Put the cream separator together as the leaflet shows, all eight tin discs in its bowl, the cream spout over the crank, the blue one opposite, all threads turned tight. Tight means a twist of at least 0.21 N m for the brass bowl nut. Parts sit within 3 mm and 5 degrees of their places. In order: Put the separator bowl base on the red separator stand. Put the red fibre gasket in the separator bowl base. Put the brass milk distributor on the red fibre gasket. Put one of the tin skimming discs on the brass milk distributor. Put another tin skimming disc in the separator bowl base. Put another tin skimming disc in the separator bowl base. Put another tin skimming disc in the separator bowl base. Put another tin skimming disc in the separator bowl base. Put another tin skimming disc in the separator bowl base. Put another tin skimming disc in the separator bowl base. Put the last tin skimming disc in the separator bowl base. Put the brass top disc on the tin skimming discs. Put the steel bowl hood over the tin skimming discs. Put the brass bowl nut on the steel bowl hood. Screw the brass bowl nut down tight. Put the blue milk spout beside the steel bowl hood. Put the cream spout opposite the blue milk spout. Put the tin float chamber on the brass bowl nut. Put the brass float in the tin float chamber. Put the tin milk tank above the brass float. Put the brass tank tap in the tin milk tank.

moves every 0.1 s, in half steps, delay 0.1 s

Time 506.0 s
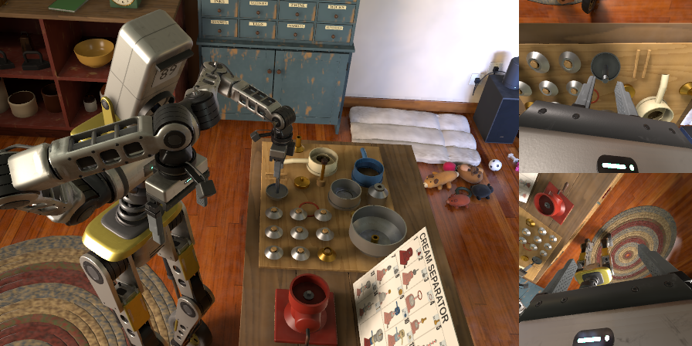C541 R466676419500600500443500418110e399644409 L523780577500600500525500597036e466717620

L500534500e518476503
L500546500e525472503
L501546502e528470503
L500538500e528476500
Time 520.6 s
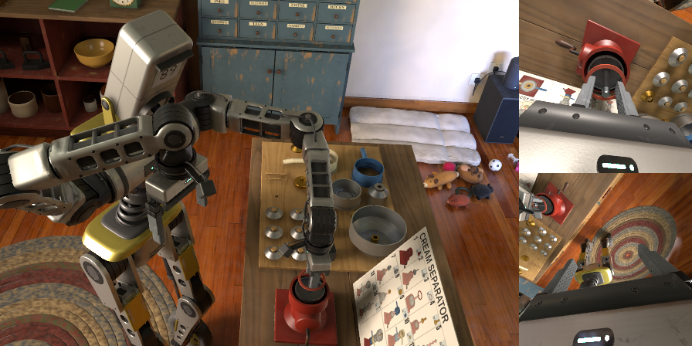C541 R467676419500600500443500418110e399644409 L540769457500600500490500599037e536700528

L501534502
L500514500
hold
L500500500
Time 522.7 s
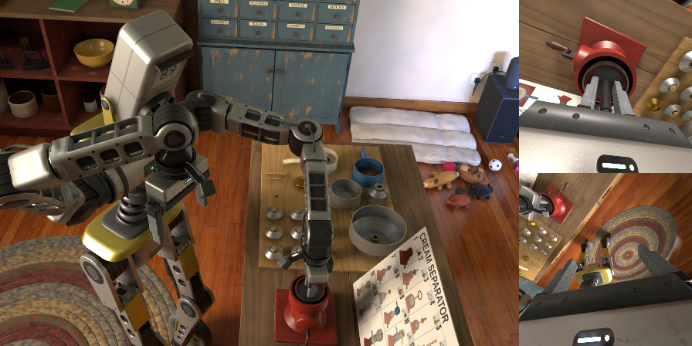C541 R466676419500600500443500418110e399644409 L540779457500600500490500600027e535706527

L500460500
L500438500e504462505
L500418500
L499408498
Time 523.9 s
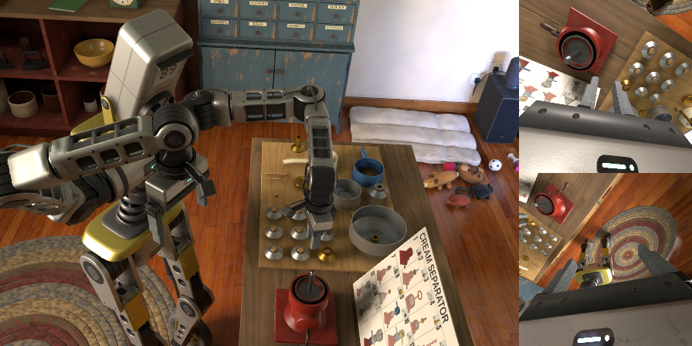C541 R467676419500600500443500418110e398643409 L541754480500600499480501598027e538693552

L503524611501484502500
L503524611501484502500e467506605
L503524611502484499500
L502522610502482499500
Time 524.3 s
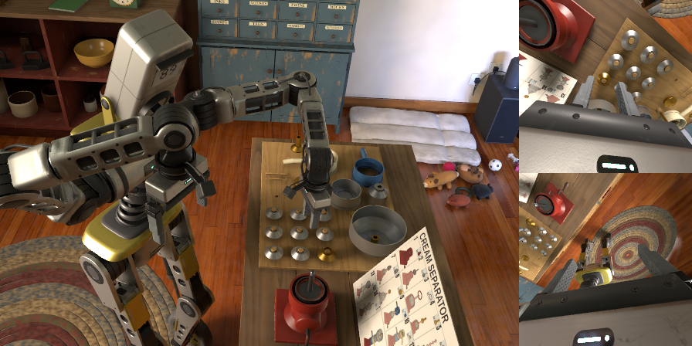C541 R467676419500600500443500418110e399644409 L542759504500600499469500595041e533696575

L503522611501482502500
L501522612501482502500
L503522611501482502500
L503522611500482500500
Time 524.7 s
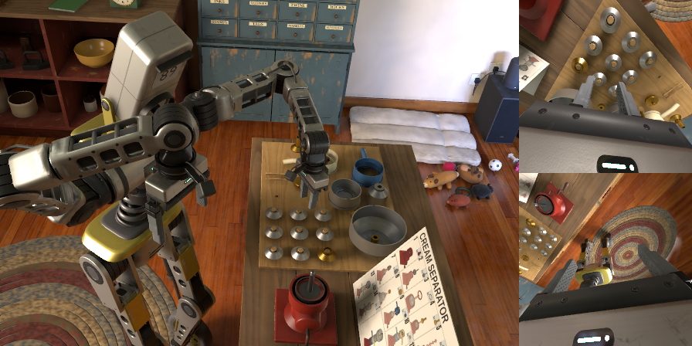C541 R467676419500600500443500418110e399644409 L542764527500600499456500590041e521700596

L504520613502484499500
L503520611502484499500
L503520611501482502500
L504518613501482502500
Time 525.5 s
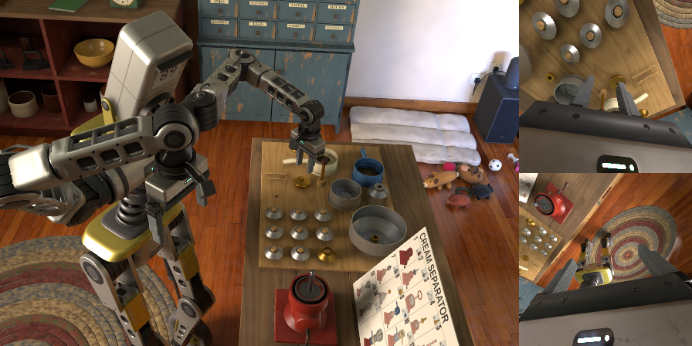C541 R466676419500600500443500418110e399644409 L543772576500600500435500576041e487705619

L504516613500482500500e456504510
L503514611501484502500e467504507
L503514611503484500500e473506504
L503516611502484499500
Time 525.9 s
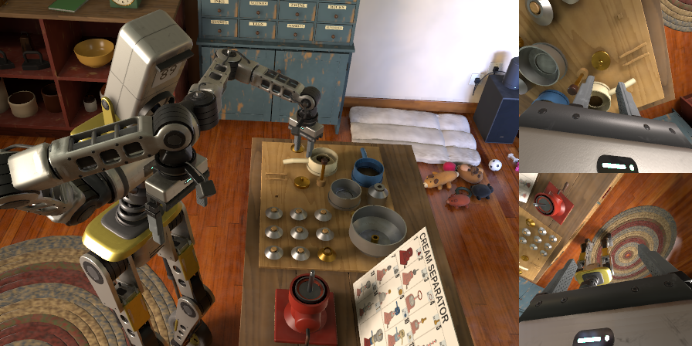C541 R466676419500600500443500418110e399644409 L544775600499600499425500567041e477706621

L504516613500484500500
L503516614500484500500
L505520610502486499500e509506498
L504524606502486499500e520514496
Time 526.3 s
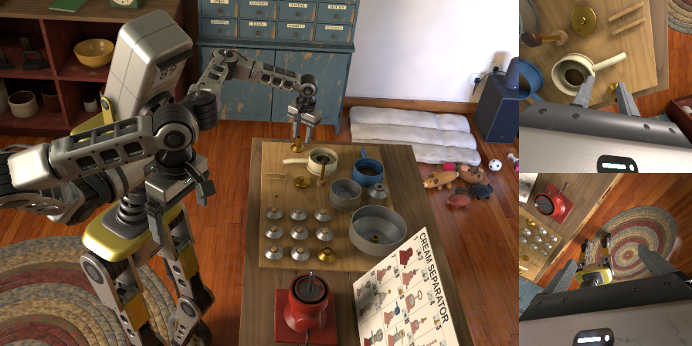C541 R466676419500600500443500418110e398643409 L545779624499600499418500557041e475706621

L502532588500488500500e528516493
L502540566502492499500e531514493
L503544539503496500500e526512491
L501538514
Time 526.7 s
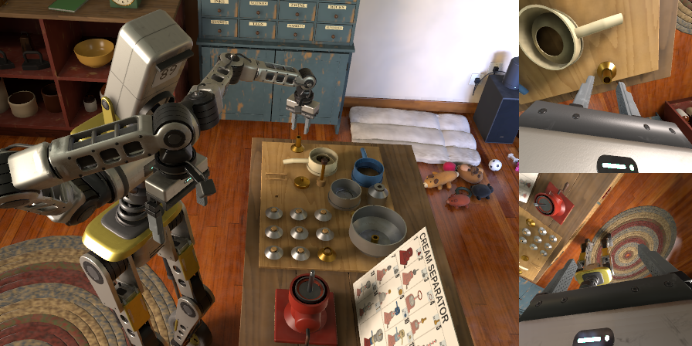C541 R467676419500600500443500418110e399643409 L545786643500600499414500550041e480709620

L501524502
hold
L500502500
hold
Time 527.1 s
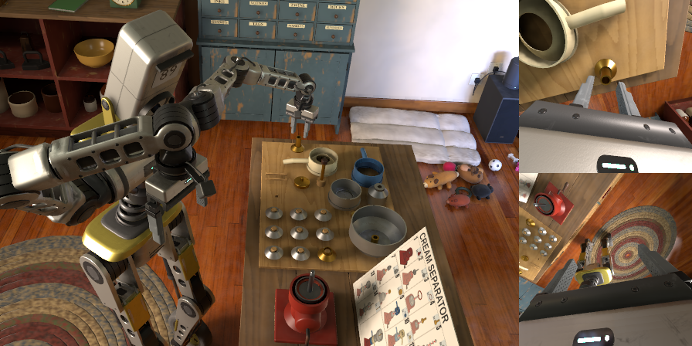C541 R466676419500600500443500418110e399644409 L545791645499600500413500550041e483711619

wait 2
L500510500
L498524501
L500536500
L500540500
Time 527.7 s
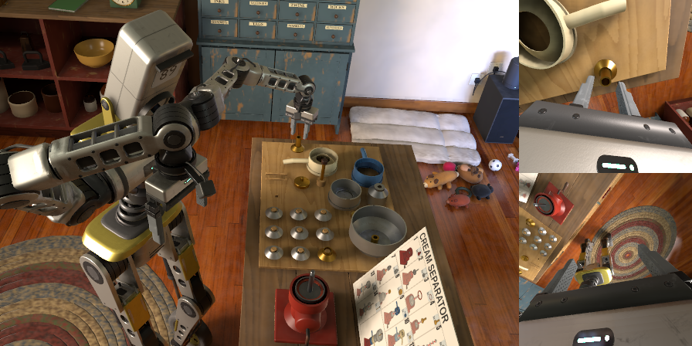C541 R466676419500600500443500418110e399644409 L545794645500600500413500550041e484712619

L500532500
L500520500
hold
L500502500
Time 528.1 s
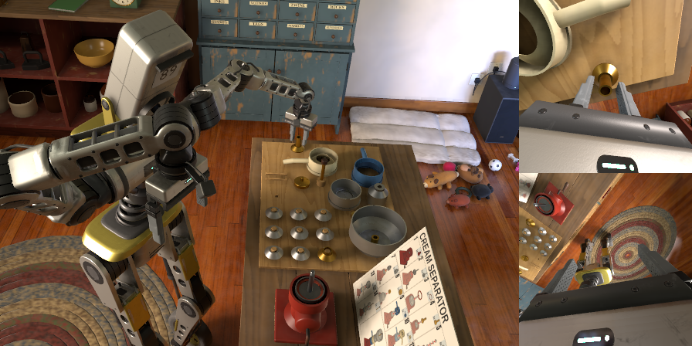C541 R467676419500600500443500418110e399644409 L545800645499600500413500550041e487714618

hold
L500500500500500500473
hold
hold
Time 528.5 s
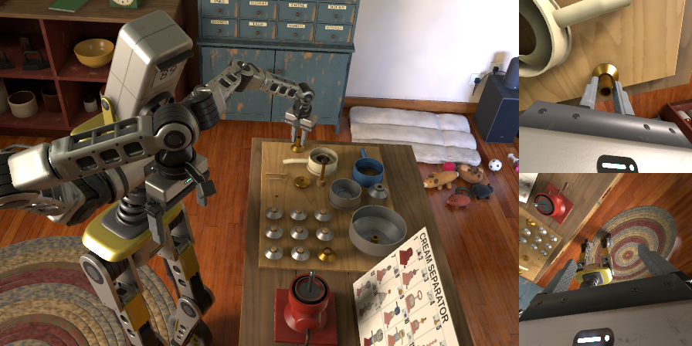C541 R466676419500600500443500418110e399644409 L545801645500600500413500550020e487714618

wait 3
L500490500
L500474497
L499454486e475486510
L499440470
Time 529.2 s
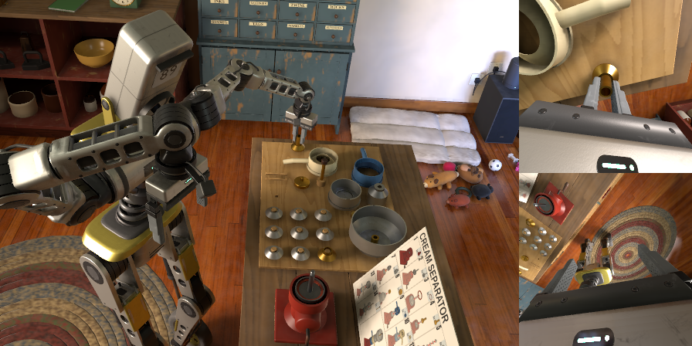C541 R467676419500600500443500418110e399644409 L545798645500600500413500550020e486713618

L498434447
L496436423
L498446406e465482508
L497456399e475492505
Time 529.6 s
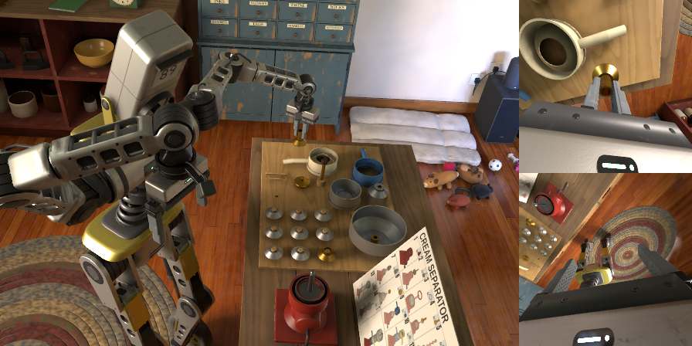C541 R466676419500600500443500418110e399644409 L545785634500600500413500550020e478708621

L498464396e491494502
L496468394e500496500
L498472393
L500474392
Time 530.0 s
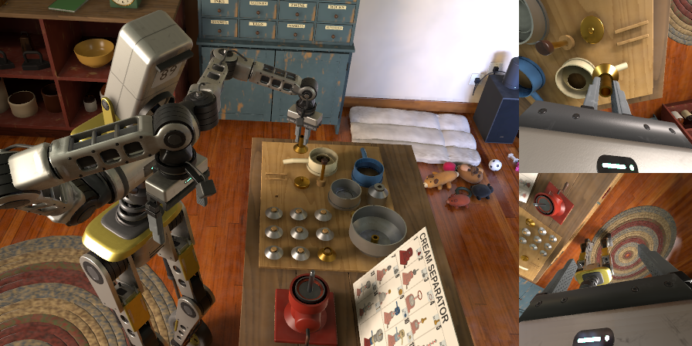C541 R466676419500600500443500418110e399644409 L544777612500600501413499550020e475706621

L497476392
L497476392e533500493
L497474392e539504491
L500476392
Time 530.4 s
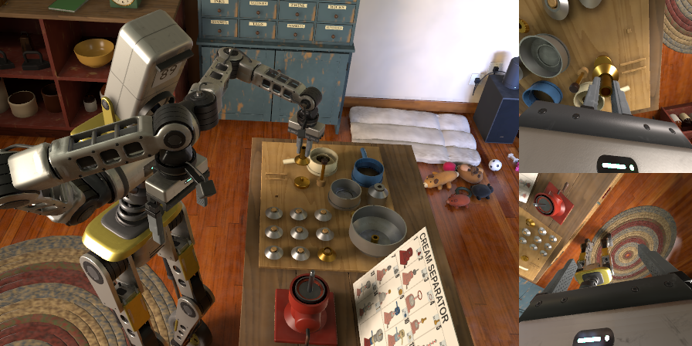C541 R466676419500600500443500418110e399644409 L544771589500600500413499550020e480705620

L500476392
L497478392
L497478392
L497478392
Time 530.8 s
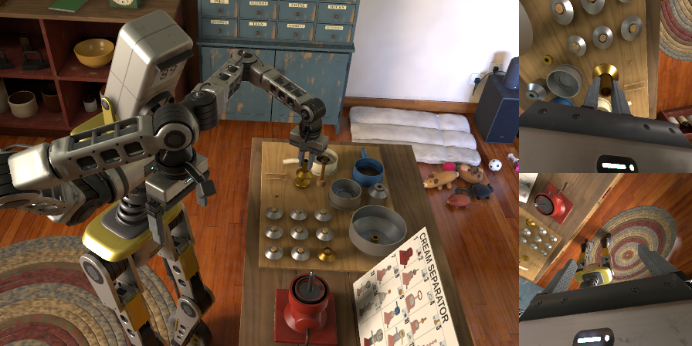C541 R467676419500600500443500418110e399644409 L543766566500600500413500550020e493704616

L498476393
L497476392
L497476392
L498476393
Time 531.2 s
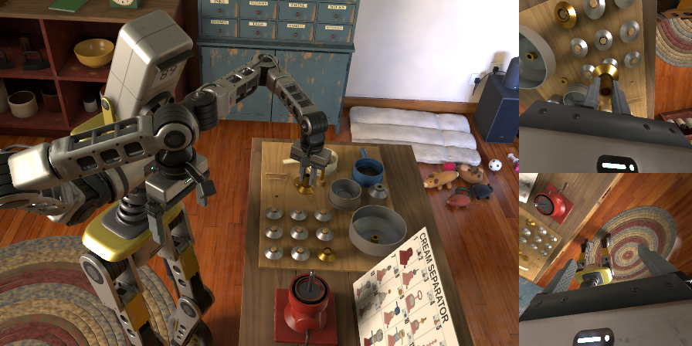C541 R467676419500600500443500418110e399644409 L543761543499600500413499550020e510702606

L498478393e569480423
L498478393e566474413
L498476393
L497476392
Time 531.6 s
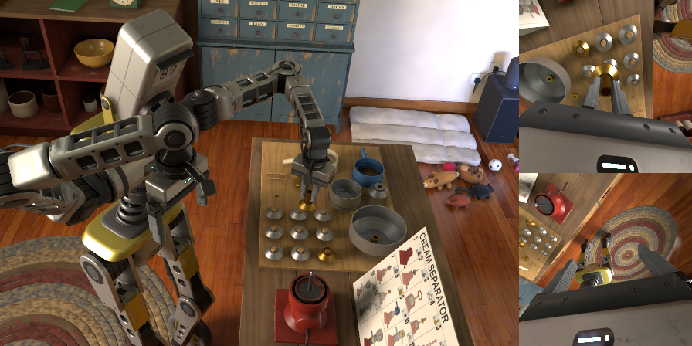C541 R467676419500600500443500418110e398643409 L542756520499600500413499550020e526697589

L497476392
L497476392
L498476393
L498476393499500498500
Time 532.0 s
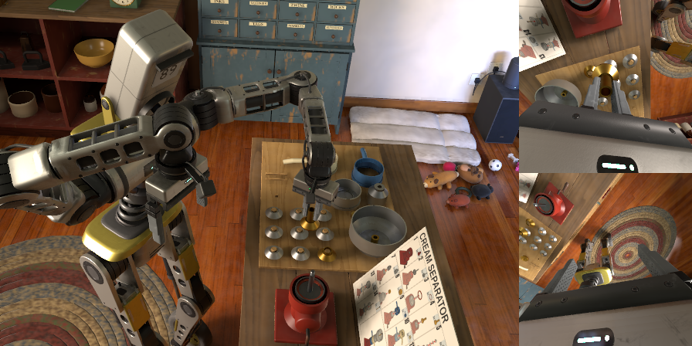C541 R467676419500600500443500418110e399643409 L541751496499600500413499550020e535694568

L498478393e509482397
L498480393e501480396
L497482399
L498488412
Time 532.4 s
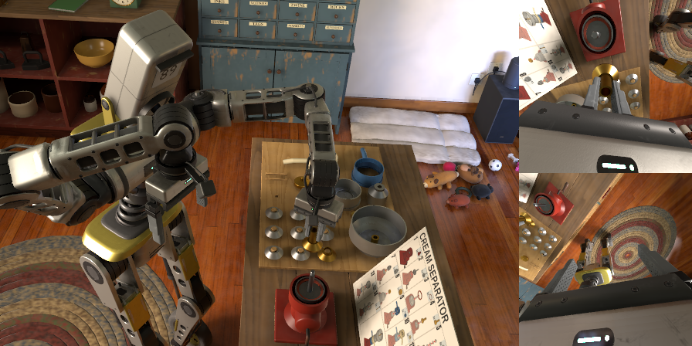C541 R467676419500600500443500418110e399644409 L541747473500600500413499550020e537690545

L498502434
L499514454
L499522477
L501524494
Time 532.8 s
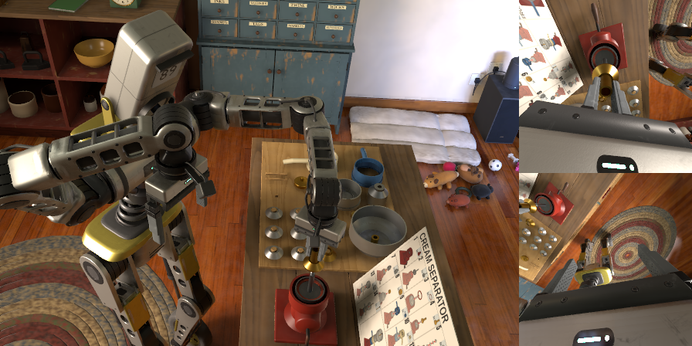C541 R466676419500600500443500418110e399644409 L540747458500600500413500550020e535691530

L501516502
hold
hold
hold
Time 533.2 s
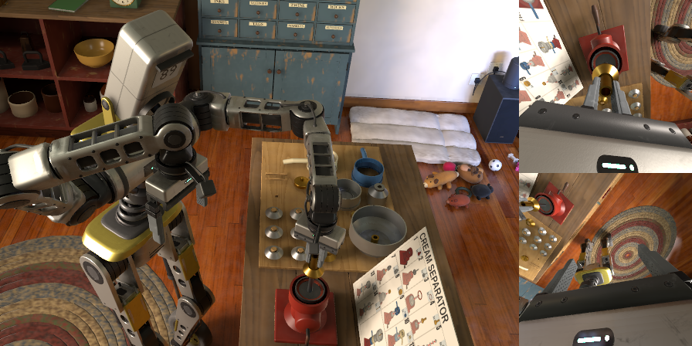C541 R466676419500600500443500418110e399644409 L541750457500600500413500550020e535692529

hold
L500502500
L500506500
L500508500
L500510500
L500512500
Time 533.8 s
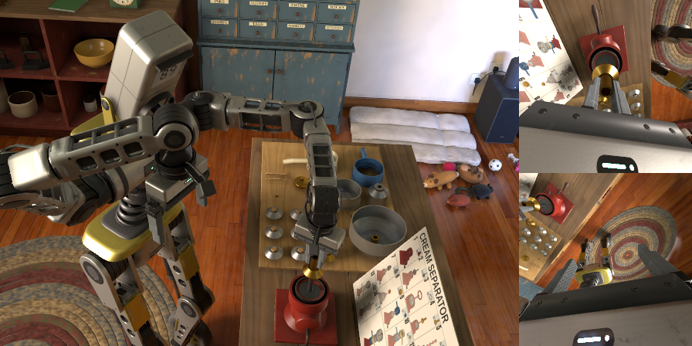C541 R466676419500600500443500418110e399644409 L541751457500600500413500550020e536693529

L500512500
L500510500
L500510500
L500510500
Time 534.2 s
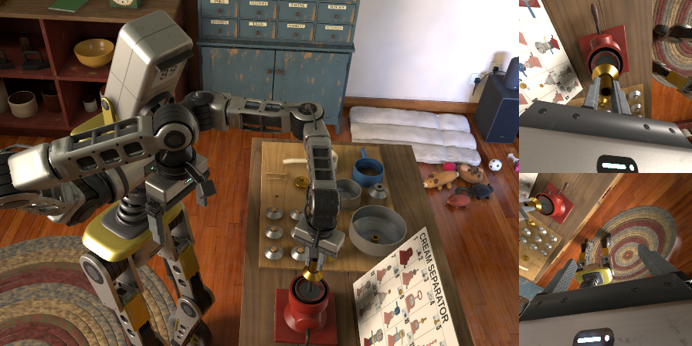C541 R467676419500600500443500418110e399644409 L541754457500600500413500550020e536694529

L500512500
L500508500
hold
L500500500
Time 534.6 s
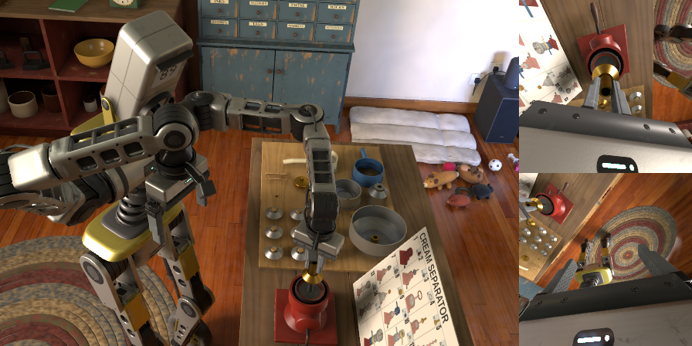C541 R467676419500600500443500418110e399644409 L541756457500600500413500550020e536695529

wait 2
L500518500
L500538500
L500558500
L500566500
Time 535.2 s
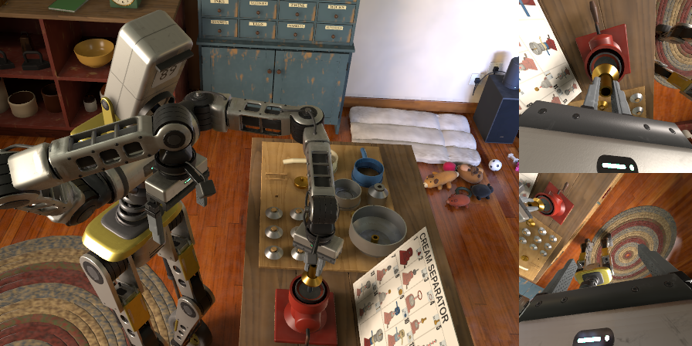C541 R466676419500600500443500418110e399644409 L541760457500600500413500550020e536697529

L498554501
L500532500
L500514500
hold
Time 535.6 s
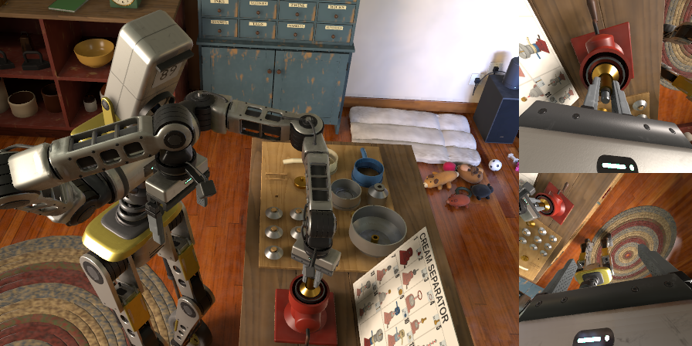C541 R467676419500600500443500418110e399644409 L541771457500600500413500550020e536703528

hold
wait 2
L500500500500500500520
hold
hold
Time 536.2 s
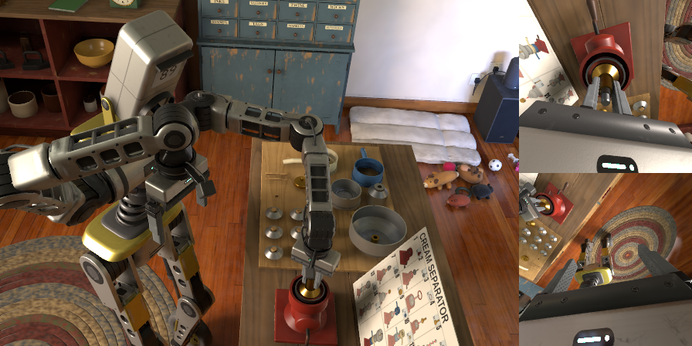C541 R466676419500600500443500418110e399644409 L541772457500600500413500550037e536703528

hold
L500494500
L500484500
L500466500
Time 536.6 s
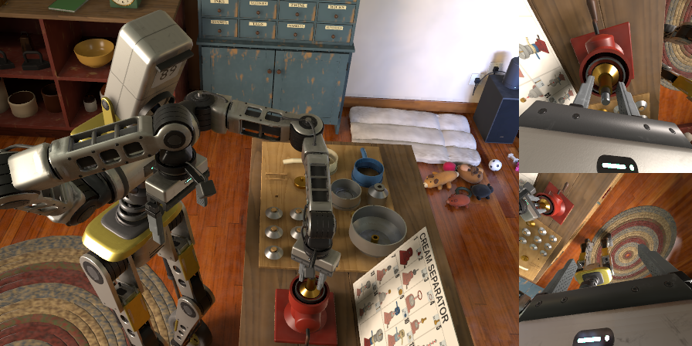C541 R467676419500600500443500418110e399644409 L541771457500600500413500550040e536703528

L500444500
L499430506
L499424514
L500440528
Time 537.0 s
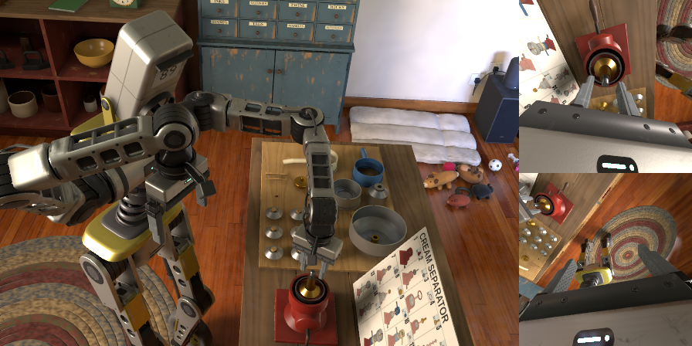C541 R466676419500600500443500418110e399644409 L540759458500600500413500550040e536698530

L500466544
L499498562501500502528
L501524577e508504573
L500546585e505512579
